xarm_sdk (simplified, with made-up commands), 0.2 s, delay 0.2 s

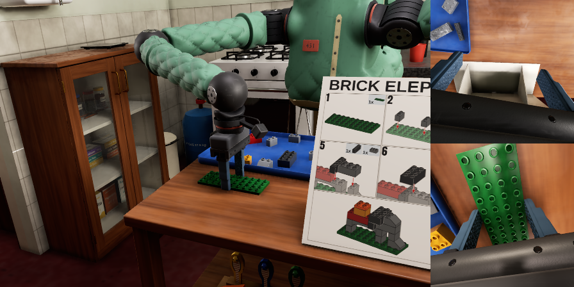R 817 59 14, 0 0 -100, 99 13 0, 62. L 581 468 318, 0 0 -100, 0 100 0, 110. Camera 1480 537 400, -74 -58 -34, -60 80 -7
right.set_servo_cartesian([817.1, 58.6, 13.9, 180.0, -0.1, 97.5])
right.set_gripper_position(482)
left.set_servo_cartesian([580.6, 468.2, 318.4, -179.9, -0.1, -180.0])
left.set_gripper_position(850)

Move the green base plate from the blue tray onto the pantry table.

right.set_servo_cartesian([817.4, 58.6, 13.5, 180.1, -0.1, 97.5])
right.set_gripper_position(598)
left.set_servo_cartesian([580.7, 468.1, 318.4, -180.0, -0.1, -180.0])
